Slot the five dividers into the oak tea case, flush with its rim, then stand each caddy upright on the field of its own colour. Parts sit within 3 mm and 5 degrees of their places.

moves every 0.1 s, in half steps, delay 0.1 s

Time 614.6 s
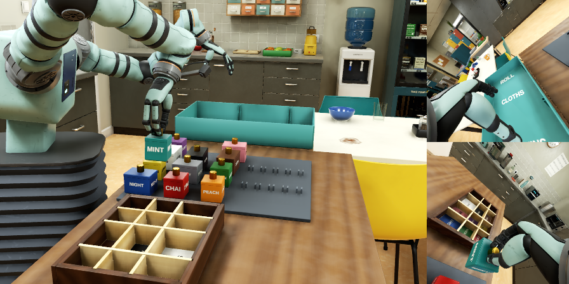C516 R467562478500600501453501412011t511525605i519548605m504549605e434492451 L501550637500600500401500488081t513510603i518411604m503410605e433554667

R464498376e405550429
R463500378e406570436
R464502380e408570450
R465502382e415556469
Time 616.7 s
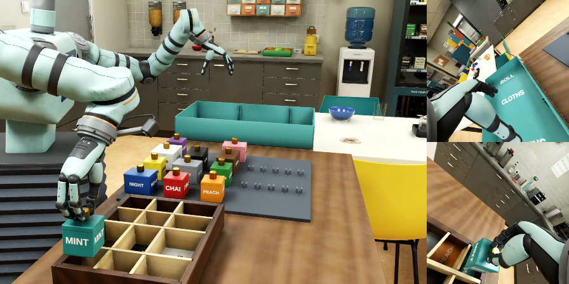C516 R447576406500600500453500412011t511525605i519548605m504549605e387510430 L501550637500600500401500488081t513510603i518411604m503410605e433555666

hold
R497496504
R498496505
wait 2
R497496504504510500500
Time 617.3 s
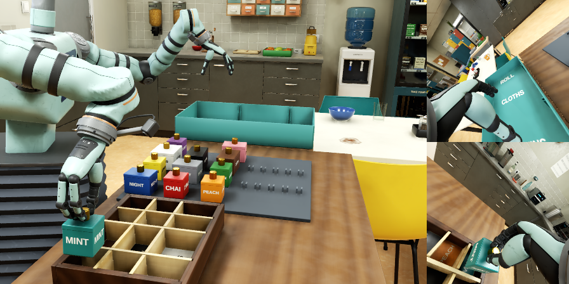C516 R447576406500600500453500412011t511525605i519548605m504549605e387510430 L501550637500600500401500488081t513510603i518411604m503410605e433555666

R497496504508518498500
R499496503506512499500
hold
hold
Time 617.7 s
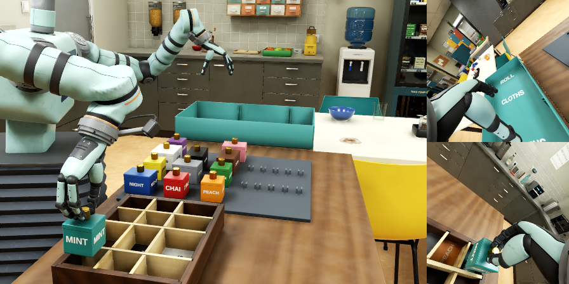C516 R447576407500600504446504416011t511525605i519548605m504549605e388510430 L501550637500600500401500488081t513510603i518411604m503410605e433555666

hold
hold
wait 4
R498500501501502497500
R497506499500502496500
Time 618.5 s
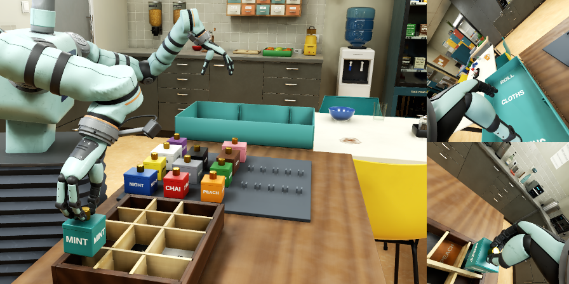C516 R447576407500600505446504416011t511525605i519548605m504549605e388510430 L501550637500600500401500488081t513510603i518411604m503410605e433555666

R496506500498502496500
R496506502
R496506502
R498506501
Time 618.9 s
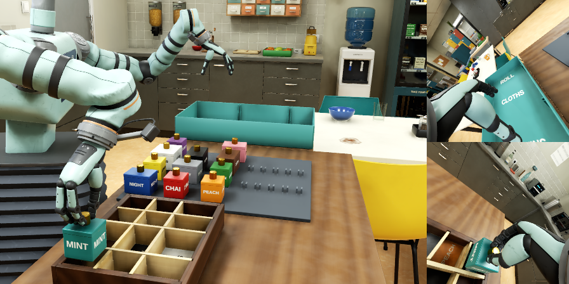C516 R447578406502600504445505417011t511525605i519548605m504549605e388510430 L501550637500600500401500488081t513510603i518411604m503410605e433555666

R498506501
R496506502
R497506504
R499506503
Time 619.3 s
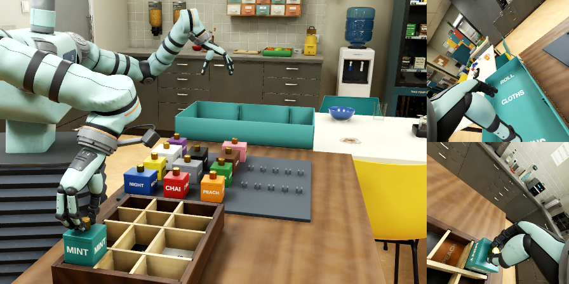C516 R447581406502600504445505417011t511525605i519548605m504549605e389510430 L501550637500600500401500488081t513510603i518411604m503410605e433555666

R498508501
R496508502
R497506504
R499506503
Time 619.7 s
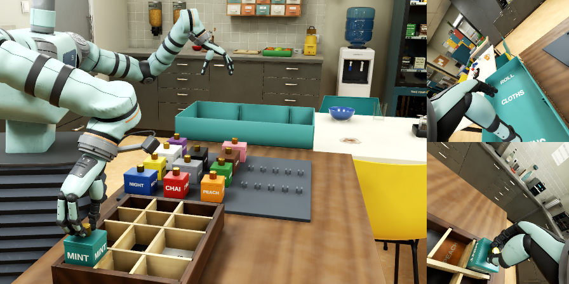C516 R447583406502600504445505417011t511525605i519548605m504549605e390510430 L501550637500600500401500488081t513510603i518411604m503410605e433555666

R498506501
R496506502
R496506502
R498506501
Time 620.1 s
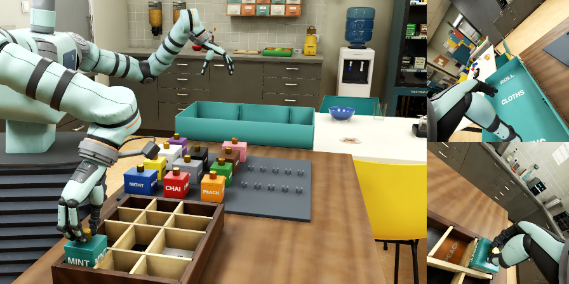C516 R447586406502600504445505417011t511525605i519548605m504549605e391510430 L501550637500600500401500488081t513510603i518411604m503410605e433555666

R499506503
R497506504
R498506501
R498506501
